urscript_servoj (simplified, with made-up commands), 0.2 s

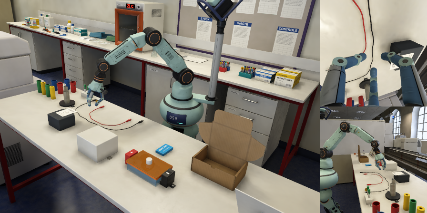R joints 47 34 87 4 38 3, 421 -470 1020, 19 -23 -95, 57 -76 30, 41, tips 0 -28 147, 25 14 147, -25 14 147. Torso joints 306. Base. Camera 1723 379 1697, -87 -27 -41, -32 95 5
servoj([0.8290, 0.5961, 1.5187, 0.0759, 0.6580, 0.0585])
rq_move(182)
set_thumb([0.000, -0.028, 0.147])
set_index([0.025, 0.014, 0.147])
set_middle([-0.025, 0.014, 0.147])
set_torso([0.306])
set_base([0.000, 0.000, 0.0000])

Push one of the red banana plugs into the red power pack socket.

servoj([0.8443, 0.6064, 1.5080, 0.0621, 0.6890, 0.1313])
rq_move(223)
set_thumb([0.000, -0.016, 0.147])
set_index([0.014, 0.008, 0.147])
set_middle([-0.014, 0.008, 0.147])
